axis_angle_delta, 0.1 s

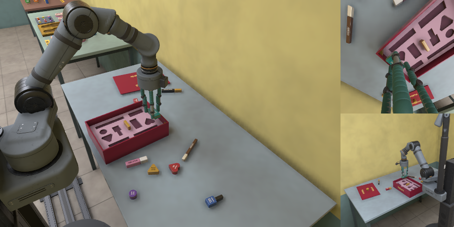R 510 110 119, 0 0 -100, -100 -7 0, 44. Base. Camera 152 -615 755, 41 66 -63, 85 -53 0

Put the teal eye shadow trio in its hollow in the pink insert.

position: -5.2 2.6 -1.2; rotation: -0.37 0.48 -0.79 1.3; gripper: 3.8
base: 0.0 0.0 0.0
